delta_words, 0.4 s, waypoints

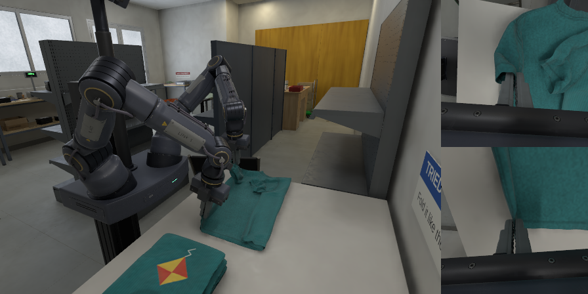R -63 446 638, -22 97 12, 86 25 -45, 3. L 56 390 920, 5 98 18, 92 2 -40, 3. Base. Camera 1302, -1 33 94, 100 3 0

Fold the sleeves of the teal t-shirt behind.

R right 14 near 7 tipaway 2 tipleft 4 open 3 L right 35 near 18 tipaway 2 cw 8 tipleft 4 open 2 B500500500
